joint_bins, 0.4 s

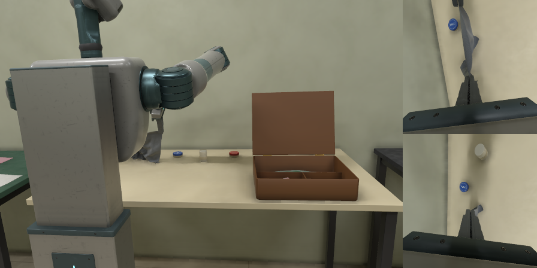R joints 103 16 -116 96 -111 56 0, 726 -8 189, 48 11 -87, -88 3 -48, 2. L joints 92 39 -102 99 -111 64 -23, 731 197 172, 42 -8 -91, -91 -2 -42, 2. Torso joints 749. Base. Camera -830 -437 535, 96 13 -23, 13 -99 -4

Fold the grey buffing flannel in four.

118 131 124 152 101 134 158 6 120 130 125 137 134 133 131 6 128 128 128 128
